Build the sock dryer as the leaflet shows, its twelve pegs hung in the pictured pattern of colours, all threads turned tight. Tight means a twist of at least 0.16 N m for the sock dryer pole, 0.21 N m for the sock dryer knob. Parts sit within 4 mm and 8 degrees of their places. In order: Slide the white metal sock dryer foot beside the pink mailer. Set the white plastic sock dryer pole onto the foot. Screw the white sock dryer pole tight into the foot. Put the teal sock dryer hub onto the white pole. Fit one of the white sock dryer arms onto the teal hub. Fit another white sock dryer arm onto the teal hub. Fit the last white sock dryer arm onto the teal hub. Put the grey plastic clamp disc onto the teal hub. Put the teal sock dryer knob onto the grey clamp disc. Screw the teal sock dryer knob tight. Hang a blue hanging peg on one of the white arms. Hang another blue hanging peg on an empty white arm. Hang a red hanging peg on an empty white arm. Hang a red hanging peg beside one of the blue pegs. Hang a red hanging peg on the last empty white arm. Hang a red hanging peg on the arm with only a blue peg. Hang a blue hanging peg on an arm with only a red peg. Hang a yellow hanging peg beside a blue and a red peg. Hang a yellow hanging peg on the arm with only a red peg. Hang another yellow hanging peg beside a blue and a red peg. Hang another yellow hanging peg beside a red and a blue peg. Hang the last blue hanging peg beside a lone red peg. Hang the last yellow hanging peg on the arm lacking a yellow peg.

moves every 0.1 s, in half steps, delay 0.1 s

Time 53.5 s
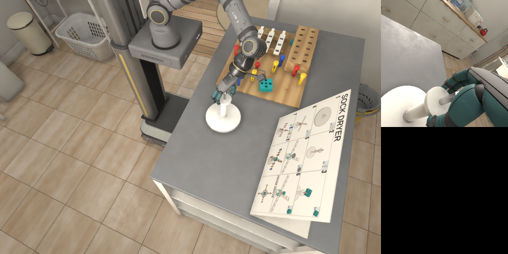C560 R519683385501600500408501461045t511510604i518568605m503568605e509617468

R502498500500514502500t501499500i500501500m500501500
R502498498502478500500t500498500m500501500
R500498498502448500500t501498500i500501500m500501500
R500498498500412500500t500497500i500502500m500502500
R500498500500386500500t500493500i500506500m500506500
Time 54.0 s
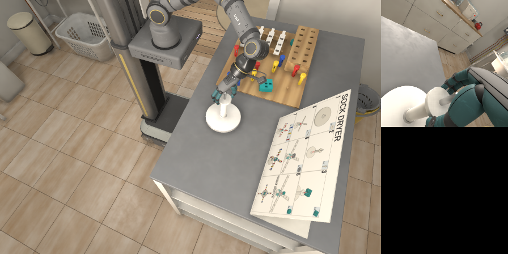C560 R520682384501600500409501458050t511508604i518571605m503570605e510619466

R500500502500370502500t501494500i500505500m501507500
R500500502500366502500t501496500m501505500
R500502502500364502500t501499500
R500502502500368500500
R500500502500380498500
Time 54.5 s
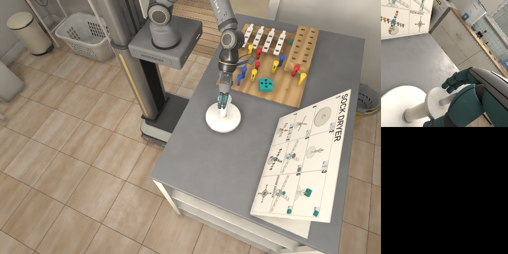C560 R519683385499600501478501402061t512502604i518576605m504577605e497602475

R500498500498394498500
R500496498498406498500e399472444
R498494496498410500500e411486445
R498494496500412500500
R500494496500408498500
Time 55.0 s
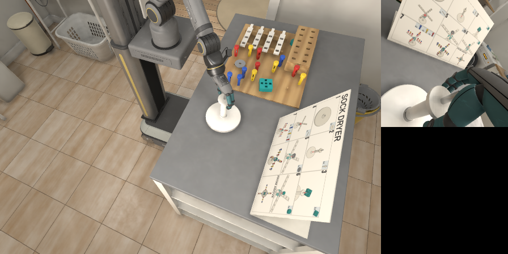C560 R519683385499600501549501413061t512502604i518576605m504577605e476593465

R502494496500396498500
R502496498502380496500t500505500i500496500m500497500
R504494496502368496500t500506500i500495500m500495500
R502496496503368494500t500506500i500495500
R500496498502388496500t500506500i500495500m500495500
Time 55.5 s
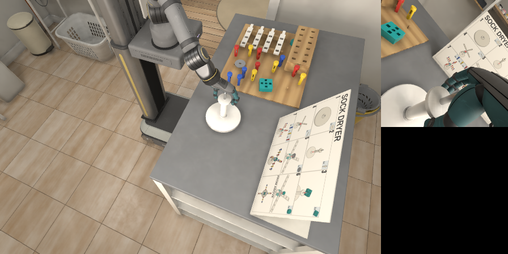C560 R520683385498600499597502475053t512506604i518572605m504573605e463596451

R498500498502414496500t500501500i500495500m500495500
R498500500502448498500i500495500m500495500
Rt500499500i501500500m500495500
Rt500501500i500499500m499500500
R498500500502498500500t500508500i500495500m500498499
